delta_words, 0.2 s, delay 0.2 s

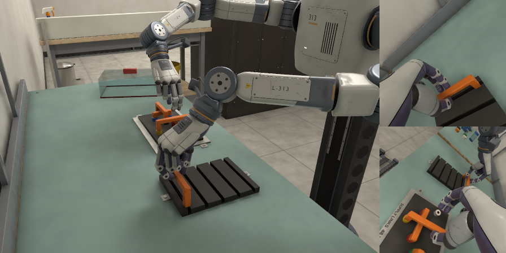R -57 357 886, 2 100 -4, 40 -4 -92, 45, tips 15 17 124, 24 77 125, 6 77 126, -10 40 66, -21 39 59. L -35 400 578, 0 100 0, 91 0 42, 16, tips 16 -30 125, 24 -61 126, 6 -62 125, -10 -40 66, -22 -39 59. Base. Camera 470, 0 44 90, 100 1 0

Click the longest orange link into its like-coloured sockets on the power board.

R right 0 open 1t500500500i500500500m500500499r500500500l500500500 L down 1 close 16t500496499i500505499m500504499r500500500l500500501 B500500500
